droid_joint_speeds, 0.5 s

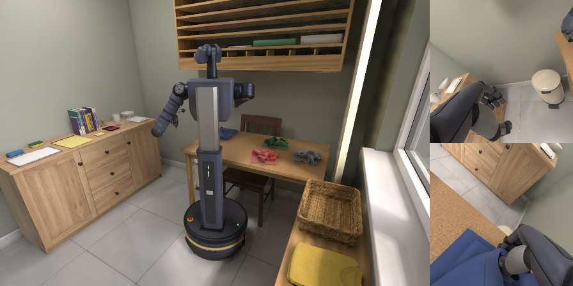R joints 65 -15 -94 27 89 -52 -36, 568 123 84, -7 -27 -96, 25 93 -28, 0, tips 17 38 124, 21 53 126, 3 49 125, -12 47 122, -28 49 109. L joints -26 30 25 129 27 -69 16, 382 417 183, 8 2 -100, -96 -25 -8, 36, tips 15 -21 124, 21 -72 125, 4 -73 125, -12 -73 121, -28 -75 109. Torso joints 763. Base. Camera -1400 -303 788, 90 19 -39, 19 -98 -3

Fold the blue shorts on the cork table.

[-0.04, -0.10, 0.03, -0.20, 0.02, 0.01, -0.13, 1.00, 0.000, 0.000, 0.000, 0.000, 0.000, 0.000, 0.000, 0.000, 0.000, 0.000, 0.000, 0.000, 0.000, 0.000, 0.000, 0.00, 0.00, 0.00, 0.00, 0.00, 0.00, 0.00, 0.62, 0.000, 0.000, 0.000, 0.000, 0.000, 0.000, 0.000, 0.000, 0.000, 0.000, 0.000, 0.000, 0.000, 0.000, 0.000, 0.000, 0.000, 0.000, 0.000]
